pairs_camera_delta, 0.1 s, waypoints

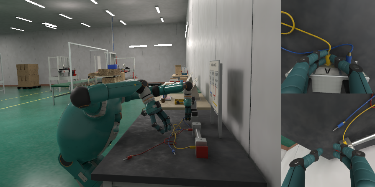R 113 170 1103, 47 87 -16, 62 -19 76, 25, tips 0 -22 145, 12 20 146, -12 20 147. L 347 181 1714, 3 99 10, 18 -10 98, 5, tips 0 12 144, 12 -9 146, -12 -12 146. Base. Camera 438, -3 -99 -12

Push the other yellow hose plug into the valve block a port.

R: position x=-7 y=+1 z=-1 rotation rx=+0.9 ry=+1.7 rz=-0.1 grip=+1 thumb thumb_x=+0 thumb_y=+0 thumb_z=+0 index index_x=+0 index_y=+1 index_z=+0 middle middle_x=+0 middle_y=+0 middle_z=+0 | L: position x=-2 y=+2 z=+0 rotation rx=+0.2 ry=-0.6 rz=-0.3 grip=-5 thumb thumb_x=+0 thumb_y=-17 thumb_z=-9 index index_x=+0 index_y=+14 index_z=-7 middle middle_x=+0 middle_y=+14 middle_z=-6 | base forward=-1 left=+0 turn_left=+0.1
